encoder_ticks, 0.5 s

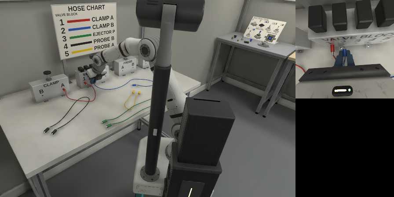R joints -57 31 89 -8 31 13, 452 568 909, 33 38 -86, 75 -66 0, 12. Torso joints 353. Base. Camera -629 168 1513, 84 3 -54, 8 -99 7
1403,2395,3056,1962,2398,2198,12,353,0,0,2048

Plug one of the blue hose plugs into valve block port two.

1407,2426,3009,1968,2411,2189,0,353,0,0,2048
